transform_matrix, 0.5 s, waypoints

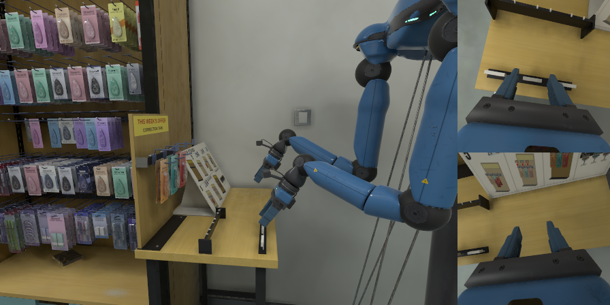R 492 -335 129, 58 0 -82, 0 -100 0, 52. L 461 -32 66, 58 1 -82, 0 -100 -1, 59. Base. Camera 454 783 410, 15 -98 -14, -99 -15 -2
right matrix: 0.817 -0.003 0.576 0.492 -0.002 -1.000 -0.002 -0.335 0.576 0.001 -0.817 0.129; gripper: 0.052
left matrix: 0.816 0.004 0.578 0.461 -0.003 -1.000 0.011 -0.032 0.578 -0.011 -0.816 0.066; gripper: 0.059
base: 0.000 0.000 0.000

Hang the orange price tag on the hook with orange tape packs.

right matrix: 0.819 -0.003 0.573 0.495 0.001 -1.000 -0.006 -0.332 0.573 0.006 -0.819 0.128
left matrix: 0.818 0.004 0.575 0.464 -0.001 -1.000 0.008 -0.029 0.575 -0.007 -0.818 0.065
base: -0.001 -0.001 0.000
